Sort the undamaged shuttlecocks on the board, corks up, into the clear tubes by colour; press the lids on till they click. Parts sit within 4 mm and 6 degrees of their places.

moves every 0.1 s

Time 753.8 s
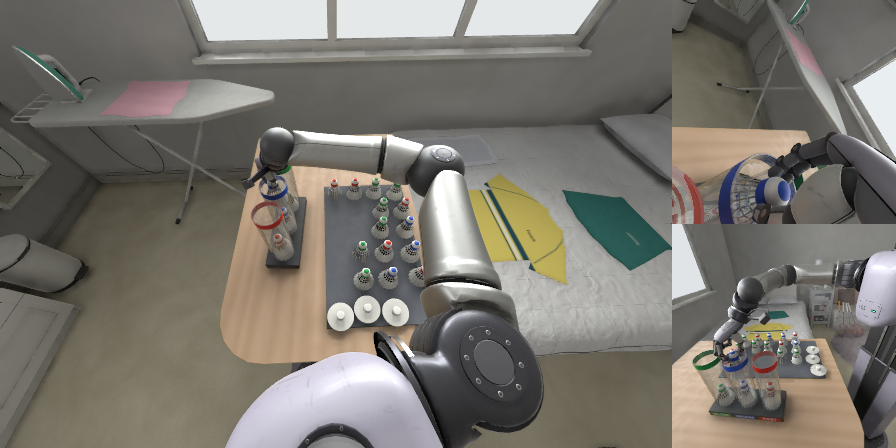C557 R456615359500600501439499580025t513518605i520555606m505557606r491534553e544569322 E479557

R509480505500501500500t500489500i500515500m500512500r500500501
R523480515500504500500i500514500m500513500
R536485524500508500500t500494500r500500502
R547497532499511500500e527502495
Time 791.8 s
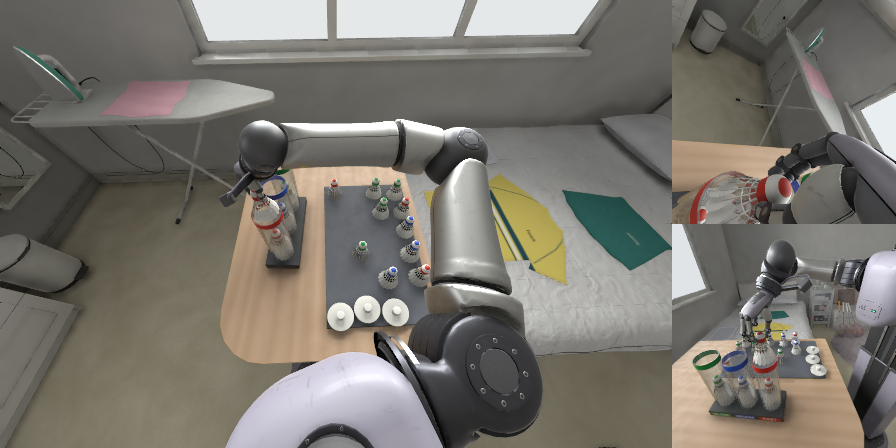C557 R456598334500600500430500571022t512521605i520555606m505555605r491534554e548560321 E479557

R498506498
R499507498
R500510499
R500515499499500501500e503511501
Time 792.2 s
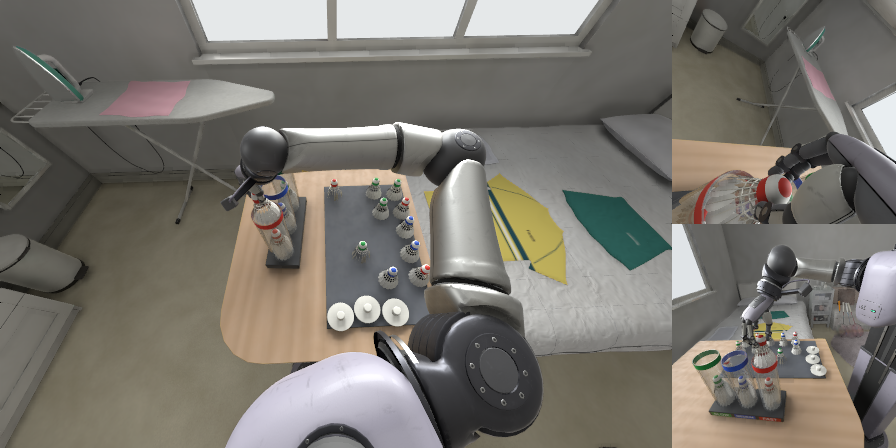C557 R455601334500600500430500571022t512521605i520555606m505555605r491534554e548561321 E479557

R501525500499500502500e506517501
R501535500499500503500e506523501
R502539500499500503500
R502536499499500503500
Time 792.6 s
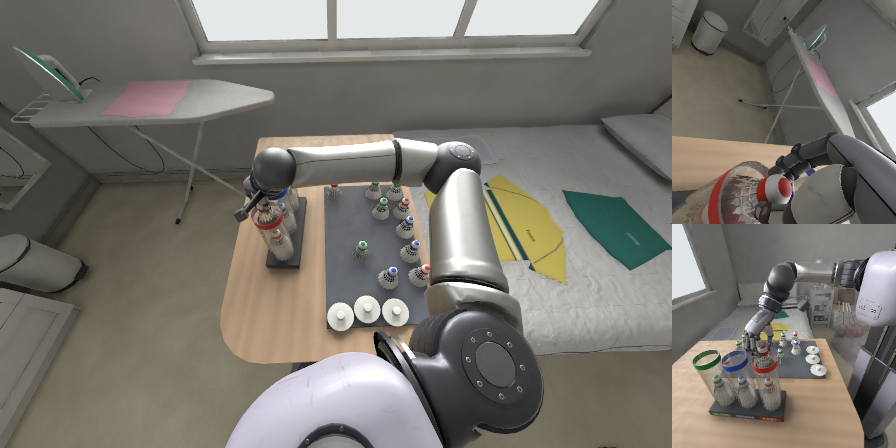C557 R456611334497600499430499571022t512521605i520555606m505555605r491534554e549567321 E479557

R501525499
R500514499
hold
hold
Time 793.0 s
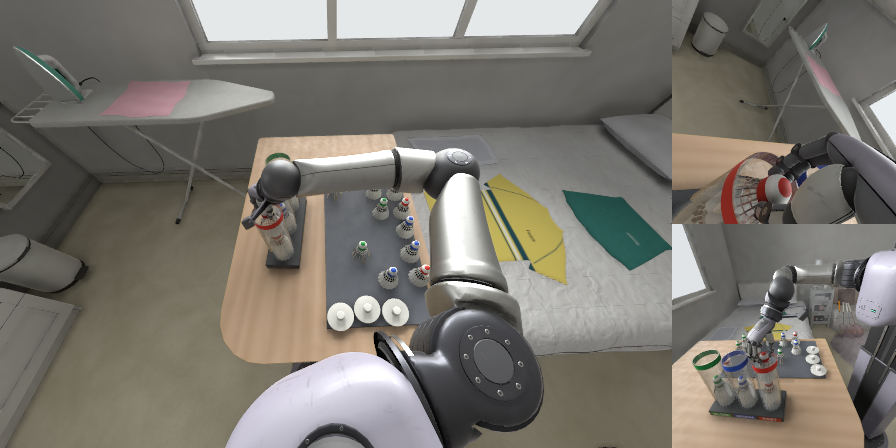C557 R456616334496600498430498571022t512521605i520555606m505555605r491534554e550570321 E479557

hold
hold
Rt501502500m500499500
R499498499t500501500i500499500m500499500
R499496499t500499500i500501500m500501500
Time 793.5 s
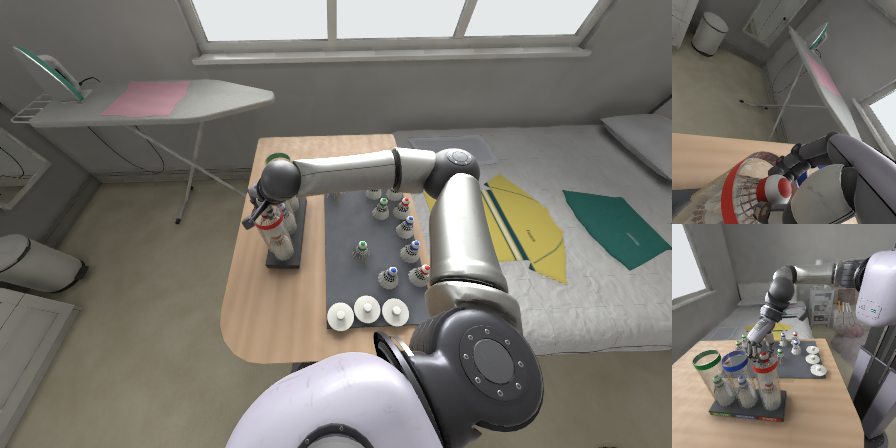C557 R456616334496600498430499571022t513520605i520555606m505555606r491534554e550570321 E479557

R500493499t500498500i500503500m500502500
R506488502t500496500i500504500m500504500
R515484507501501499500t500495500i500505500m500505500
R531487515501505498500t500489500i500513500m500512500r500500501
